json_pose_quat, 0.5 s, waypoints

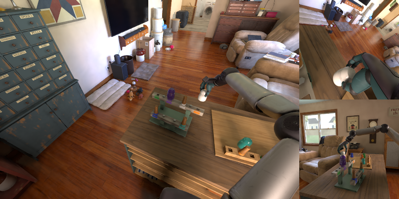R 734 98 215, 0 0 -100, 88 48 0, 41, tips 15 20 124, 23 75 125, 6 75 125, -10 43 56, -22 42 51. Base. Camera 19 187 735, 66 30 -69, 41 -91 0
{"arm": {"position": [0.734, 0.098, 0.215], "rotation": [0.000, 0.509, 0.861, -0.001], "gripper": 0.041, "thumb": [0.015, 0.020, 0.124], "index": [0.023, 0.075, 0.125], "middle": [0.006, 0.075, 0.125], "ring": [-0.010, 0.043, 0.056], "little": [-0.022, 0.042, 0.051]}, "base": [0.000, 0.000, 0.000]}

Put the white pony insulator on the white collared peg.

{"arm": {"position": [0.660, 0.184, 0.302], "rotation": [0.000, 0.212, 0.977, -0.001], "gripper": 0.026, "thumb": [0.018, 0.050, 0.115], "index": [0.022, 0.061, 0.122], "middle": [0.006, 0.060, 0.120], "little": [-0.021, 0.041, 0.052]}}
